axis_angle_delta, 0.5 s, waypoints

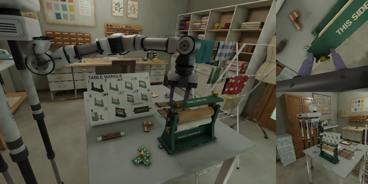R 771 -337 255, 0 0 -100, 83 -56 0, 46. Base. Camera 413 -732 500, 37 84 -39, 93 -37 6

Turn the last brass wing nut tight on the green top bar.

position: -0.7 -1.1 -0.1
base: 0.0 0.0 0.0
